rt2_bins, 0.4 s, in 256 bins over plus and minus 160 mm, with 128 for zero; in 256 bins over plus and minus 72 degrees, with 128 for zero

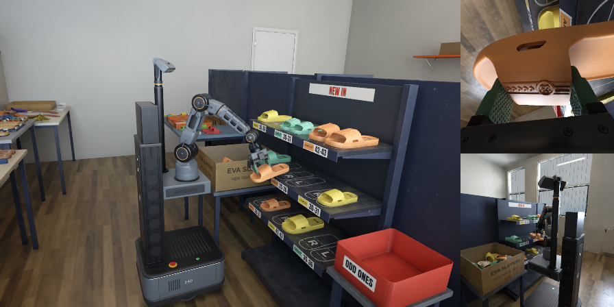R 405 -315 846, 26 -26 -93, 96 -2 28, 69. Base. Camera -403 -1671 1375, 39 88 -27, 92 -40 3

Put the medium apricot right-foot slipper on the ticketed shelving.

0 167 127 119 128 128 128 94 128 128 128
